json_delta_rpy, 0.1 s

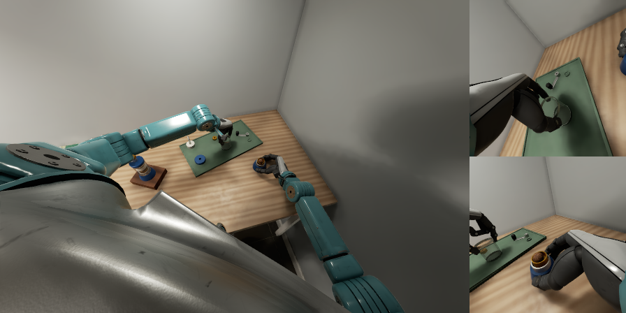R 491 127 24, 0 82 -58, 100 0 0, 49, tips 15 12 125, 22 74 126, 4 78 125. L 507 324 63, 0 0 -100, -100 0 0, 26, tips 15 -18 124, 16 -74 125, 6 -43 66. Base. Head 30 54. Camera 99 37 606, 51 30 -81, 51 -86 0

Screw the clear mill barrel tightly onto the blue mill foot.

{"right": {"grip": 0.35}, "left": {"position": {"x": -0.1, "y": -1.8, "z": 5.1}, "rotation": {"roll": 0.0, "pitch": 0.0, "yaw": 0.2}, "grip": 0.12}}
